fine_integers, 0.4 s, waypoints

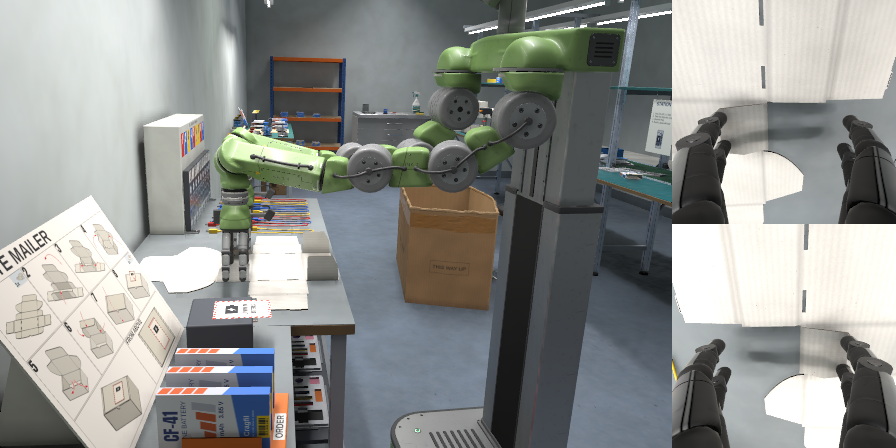R 658 -225 48, 0 -6 -100, 5 100 -6, 126, tips 18 -74 147, 18 72 147, -18 72 148, -18 -74 147. L 669 29 47, 0 7 -100, 4 100 7, 126, tips 18 74 147, 18 -72 147, -18 -72 147, -18 74 147. Base. Camera 641 1258 478, -16 -95 -26, -99 16 3
65756,-22483,4812,727,31374,-952,12610,1843,-7389,14665,1842,7188,14735,-1842,7168,14768,-1842,-7368,14672,66918,2906,4716,707,31375,1072,12610,1842,7388,14666,1842,-7244,14727,-1842,-7245,14721,-1842,7406,14654,0,0,0

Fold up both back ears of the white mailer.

65686,-22786,7895,743,31410,-1099,12610,1843,-7381,14668,1842,7311,14694,-1842,6945,14860,-1842,-7362,14675,66907,3150,7778,672,31379,1229,12610,1842,7400,14657,1842,-7215,14676,-1842,-7341,14667,-1842,7408,14654,-13,3,1
